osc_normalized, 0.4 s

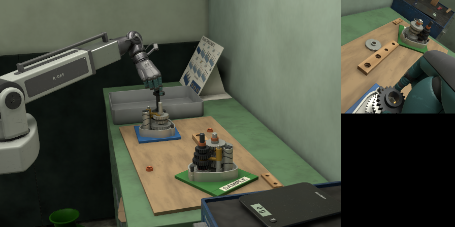R 614 254 192, 23 8 -97, 21 -98 -3, 18, tips 16 16 122, 15 66 123, 7 32 70, -8 29 64, -17 31 56. Base. Camera 305 -1556 695, 18 93 -31, 98 -20 -4

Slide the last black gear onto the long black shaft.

[-0.004, 0.062, -0.010, 0.006, -0.019, -0.001, 0.94, 0.000, 0.000, 0.000, 0.000, 0.000, 0.000, 0.000, 0.000, 0.000, 0.000, 0.000, 0.000, 0.000, 0.000, 0.000, 0.000, 0.000, 0.000]
